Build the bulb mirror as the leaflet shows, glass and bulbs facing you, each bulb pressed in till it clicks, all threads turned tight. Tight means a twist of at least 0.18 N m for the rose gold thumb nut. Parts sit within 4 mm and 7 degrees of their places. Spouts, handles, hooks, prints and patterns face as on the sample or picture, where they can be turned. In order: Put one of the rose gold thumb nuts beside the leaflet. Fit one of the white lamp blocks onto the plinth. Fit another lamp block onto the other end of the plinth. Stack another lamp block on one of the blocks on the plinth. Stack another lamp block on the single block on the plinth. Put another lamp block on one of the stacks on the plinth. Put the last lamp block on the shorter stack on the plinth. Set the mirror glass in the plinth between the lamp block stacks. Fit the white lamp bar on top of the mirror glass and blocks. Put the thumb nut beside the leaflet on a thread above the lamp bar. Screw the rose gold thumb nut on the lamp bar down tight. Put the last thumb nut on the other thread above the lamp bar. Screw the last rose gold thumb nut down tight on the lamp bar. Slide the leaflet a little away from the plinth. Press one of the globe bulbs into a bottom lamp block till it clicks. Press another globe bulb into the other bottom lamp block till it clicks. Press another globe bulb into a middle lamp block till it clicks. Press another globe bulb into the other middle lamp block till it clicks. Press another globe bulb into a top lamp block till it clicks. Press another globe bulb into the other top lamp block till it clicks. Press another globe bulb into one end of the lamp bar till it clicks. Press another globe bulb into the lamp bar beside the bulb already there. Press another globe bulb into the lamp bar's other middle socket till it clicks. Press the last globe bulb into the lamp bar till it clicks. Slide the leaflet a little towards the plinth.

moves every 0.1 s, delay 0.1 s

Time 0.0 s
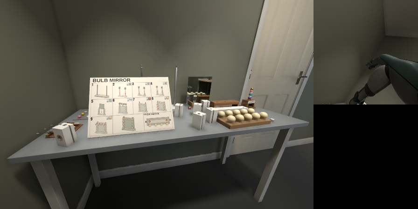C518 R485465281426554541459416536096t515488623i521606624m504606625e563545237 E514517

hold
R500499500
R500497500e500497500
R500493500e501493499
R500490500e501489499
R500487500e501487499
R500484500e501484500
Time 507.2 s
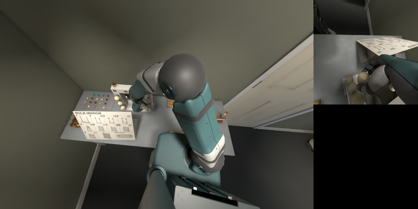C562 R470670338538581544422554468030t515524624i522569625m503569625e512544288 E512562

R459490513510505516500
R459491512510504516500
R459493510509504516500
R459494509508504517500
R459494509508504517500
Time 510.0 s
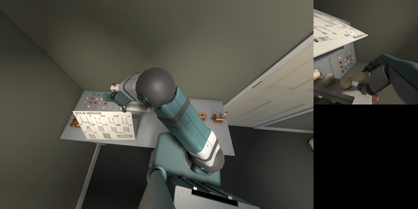C562 R419661353490575566400493493029t514524624i522568625m504569625e498554290 E512562

hold
R501500503
R501500507500501499500
R501500508
R501500507
R501500505
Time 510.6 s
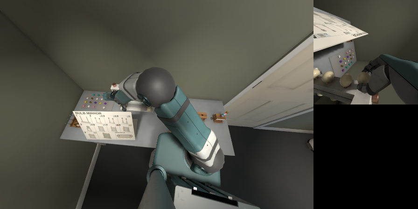C562 R419661355491575566400494494029t514524624i522568625m504569625e498554291 E512562

R500499504500501500500
R500500503
hold
hold
hold
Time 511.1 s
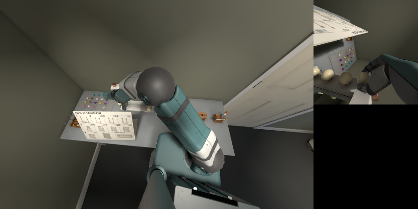C562 R419661357492575566400494495029t515524624i522568625m504569625e498555292 E512562

R500500502
R500500504
R501500506500501500500
R501499508
R501499508500501500500
R500499509
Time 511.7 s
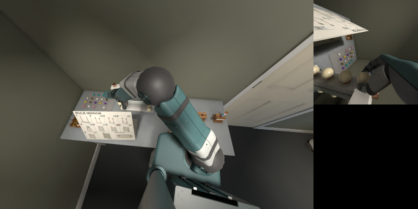C562 R420661359493575566400494496029t515524624i522568625m505568625e498555293 E512562

R501499509
hold
hold
R500499505
R500499502
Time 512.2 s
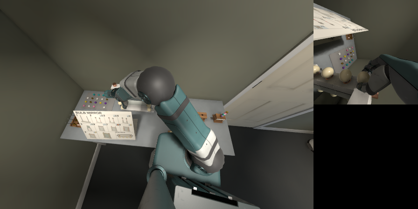C562 R420661360494575566400495497029t516525624i523569625m505568625e499555294 E512562

R500499500
R501499498500500501500
R501499498
R500499498
hold
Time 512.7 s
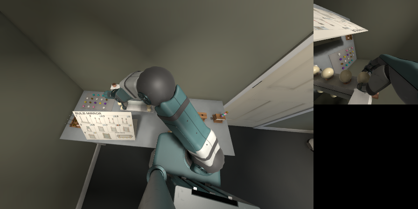C562 R420661358493575566400494496029t515525624i522569625m504569625e499555292 E512562

hold
R500499499t502517496i499489497m500494498
R500499500t501500500i500499500m500499500
R500499501t500498500i500502500m500502500
Rt500497500i500504500m500504500
R501499501t500493500i500508500m500509500
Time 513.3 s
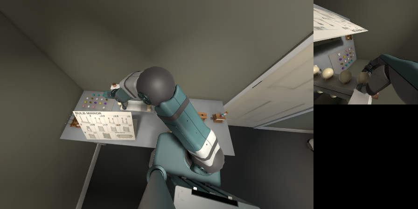C562 R420661359493575566400494496033t515522625i522570625m504569626e498555293 E512562

Rt500493500i499508500m500507500
R501500501t500495500i499504500m500504500
Rt500499500i499500500
hold
hold
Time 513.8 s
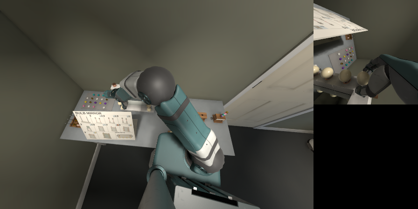C562 R420661359493575566400494497047t515516624i521577625m504577625e499555293 E512562

R501497496t500501500
R501494492500499500500
R501492488500498499500
R502491486500497498500
R503495485500496494500
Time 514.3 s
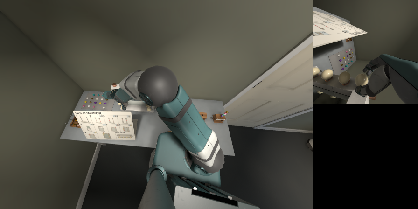C562 R420658354492575566400495494045t515517624i521577625m504577625e500552290 E512562

R505501485499494490500
R510508486498493486500
R515513487497493484500
R521518491496494483500
R527522497496495483500
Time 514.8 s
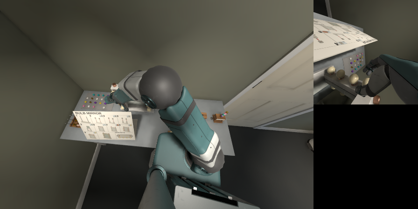C562 R426662348502577563403516483045t515517624i521577625m504577625e501550288 E512562

R532525503495495483500
R534527506494496482500
R537529507493496483500
R538529507492496483500
R538528504492496484500
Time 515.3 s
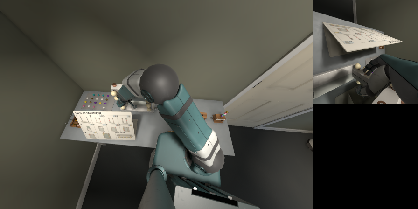C562 R445677349522580556415544472045t515517624i521577625m504577625e501553293 E512562

R537526501491495485500
R537525495491494486500
R537523490490493486500
R536520485490491487500
R535517481490491488500
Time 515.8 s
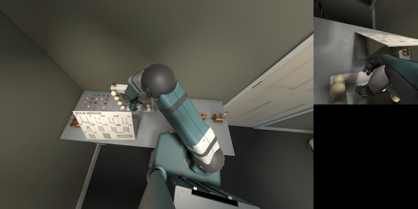C562 R465690346538580546433559454045t515517624i521577625m504577625e500560301 E512562

R534515479489491488500
R534514478488490489500
R534513477488490489500
R533512477487491490500
R532511477487491490500
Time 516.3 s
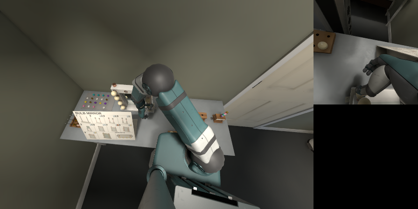C562 R484698335547580538456558431045t515517624i521577625m504577625e500563304 E512562

R532510476486491491500
R533510476485491492500
R533510476485492492500
R532509476485493493500
R531509477484493493500
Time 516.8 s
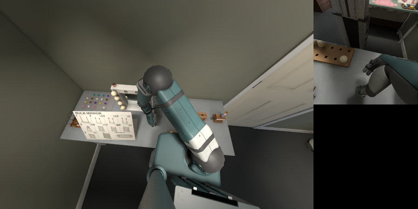C562 R502704321554581524477542412045t515517624i521577625m504577625e500569309 E512562

R531509477483494494500
R531509478483495494500
R530509479483496495500
R529509480482497496500
R527509482482498496500
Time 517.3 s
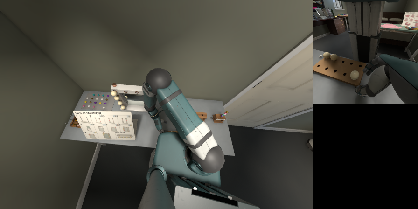C562 R520709308561579502490510401045t515517624i521577625m504577625e501581318 E512562

R523508485483500496500
R518507490485501497500
R514506493488501498500
R509504496492501499500
R505502498496500500500
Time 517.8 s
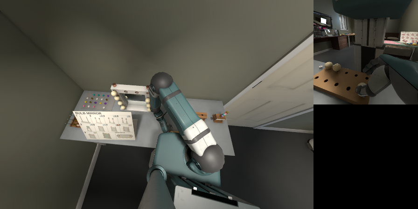C562 R529712302564575483489487401045t515517624i521577625m504577625e504591325 E512562

R502500498498500500500
hold
R500500500
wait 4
R500504500
R500509500
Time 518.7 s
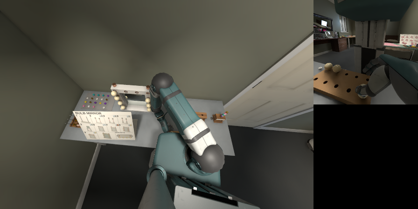C562 R530712301564574481489484402045t515517624i521577625m504577625e505593326 E512562

R500516499
R500522499501500500500
R500522499
R501519499
R501514500
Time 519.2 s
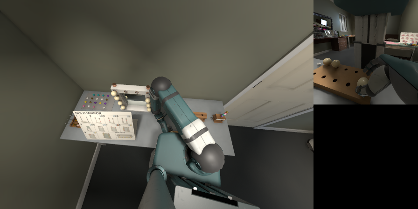C562 R530721301565574481489485402045t515517624i521577625m504577625e504602327 E512562

R500510500
R500505500
hold
hold
R500500500
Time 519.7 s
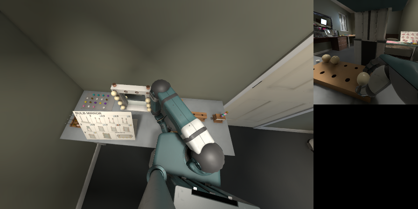C562 R530726301564574481489485402045t515517624i521577625m504577625e504606328 E512562

Rt500505500i500495500m500495500
hold
Rt500505500i500495500m500495500
Rt500504500i500495500m500495500
Rt500504500i500495500m500495500
Rt500499500i500500499m500495500
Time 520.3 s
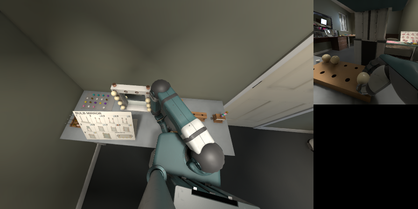C562 R530726301564574482489485402035t515521625i521571625m504572626e504606327 E512562

Rt500505499i500498499m500499499
Rt501512497i500493498m500498498
Rt502520495i499489498m500496498
Rt502519495i499488497m500494498
hold
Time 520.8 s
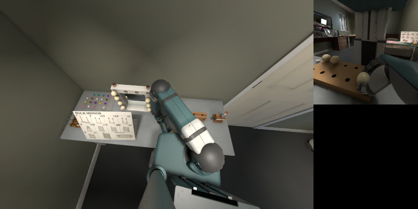C562 R530726301564574482489485402032t515523624i521570625m504570625e504606327 E512562

hold
Rt501517496
hold
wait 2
R500497500
R500492500
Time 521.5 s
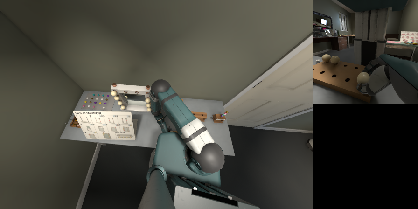C562 R530726301564574482489485402031t515523624i521570625m504570625e504606327 E512562

R500487500
R500483500
R500479500
R500478500
R500483500499500499500
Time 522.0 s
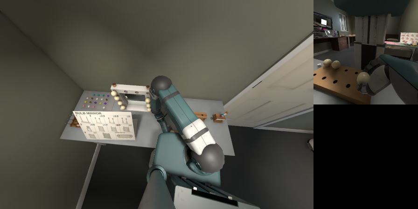C562 R530717301564575482489485402031t515523624i521570625m504570625e504598327 E512562

R500490500
R500496500
hold
hold
R499499501502500500500
R496498502504500501500
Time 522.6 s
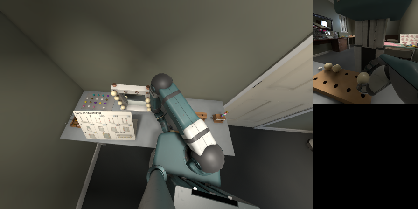C562 R530713301565574481489484402031t515523624i521570625m504570625e504594326 E512562

R492497503507499501500
R488495504510498502500
R483493508513498503500
R479492511516500503500
R476491514518501504500
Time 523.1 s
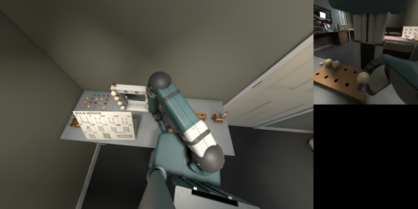C562 R525711304563578494492499400031t515523624i521570625m504570625e501586321 E512562

R474491515518501505500
R473491516517502506500
R472490517517504507500
R472490519517505508500
R472490519516505508500
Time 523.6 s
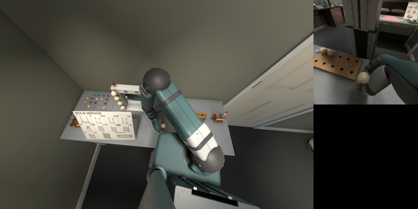C562 R510707313556581519486531406031t515523624i521570625m504570625e499573311 E512562

R472490519516506509500
R472490519515507509500
R473490519514507509500
R472490520514508510500
R473489520514508511500
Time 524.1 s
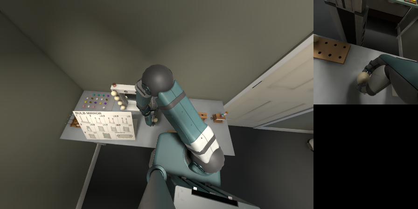C562 R494701323546581536469553421031t515523624i521570625m504570625e500563304 E512562

R474489519513508511500
R474489519512509511500
R474489520512509512500
R476489521511509512500
R478488521511510513500
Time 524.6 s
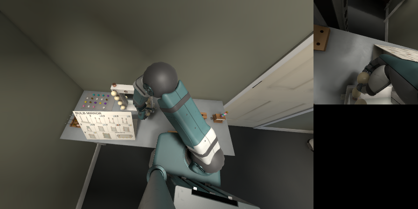C562 R479695335537580548446560441031t515523624i521570625m504570625e502558300 E512562

R479488521510510513500
R480488520510510513500
R481486519509510513500
R482485517509509514500t500517496
R481483514509508515500
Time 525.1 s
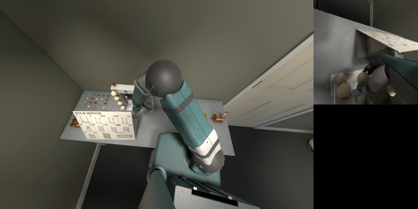C562 R467689346528578556423553465031t515523624i521570625m504570625e504555298 E512562

R480481510509507515500
R478479505508506516500
R478478501508505516500
R477476499508504517500
R476476497507503517500
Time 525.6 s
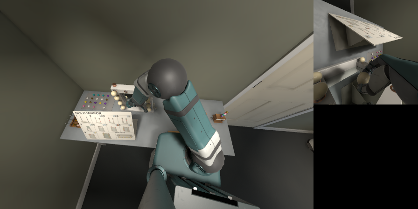C562 R455678351514574565407533483031t514523624i521570625m504570625e505551295 E512562

R476475498507503517500
R478476499506503517500
R481479500505502514500
R485483502504502511500
R490488502502501508500
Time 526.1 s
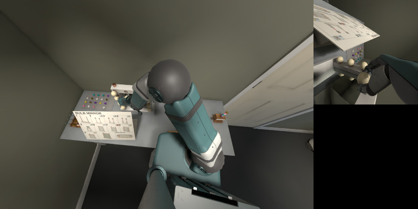C562 R443665351497568573401505490031t514523624i521570625m504570625e506548290 E512562

R494493501502501505500
R497497500
R499499500500500501500
R500500500
hold
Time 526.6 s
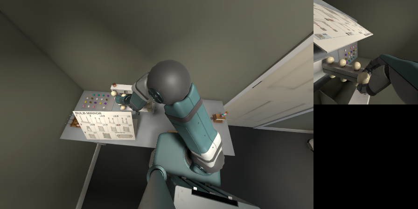C562 R440661352492566575400497492031t514523624i521570625m504570625e506548290 E512562

Rt502517496
hold
Rt503526492i500483495m501491497
Rt504530490i500480494m501490497
Rt504531490i499479494m501489497
hold
Rt504531489
